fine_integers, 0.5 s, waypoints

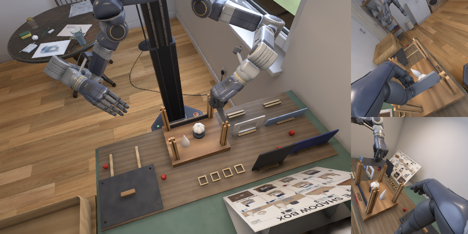R 410 -275 1157, 13 39 -91, 78 53 34, 96, tips 15 -12 123, 21 106 124, 4 106 125, -13 107 122, -28 104 102. L 499 106 1091, -2 -6 -100, 1 100 -6, 0, tips 15 -40 124, 24 -55 125, 7 -55 125, -10 -43 56, -22 -42 51. Base. Camera 953 -127 1708, -59 7 -80, 27 95 -12
41034,-27458,115667,-13478,-27006,-6381,9600,1496,-1204,12306,2110,10565,12424,397,10633,12532,-1253,10669,12163,-2814,10436,10222,49911,10558,109123,-102,-31235,882,26,1539,-3951,12428,2371,-5459,12540,655,-5496,12503,-972,-4341,5570,-2199,-4181,5124,0,0,0

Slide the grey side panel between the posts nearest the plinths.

41019,-27454,115664,-13480,-27011,-6374,9600,1492,-1200,12307,2113,10562,12425,393,10631,12533,-1256,10665,12164,-2816,10434,10224,50011,10528,99690,-111,-31211,1009,0,1736,-5254,12025,2177,-4661,12241,598,-4895,12230,-981,-4365,5550,-2167,-4181,5126,-25,-16,0
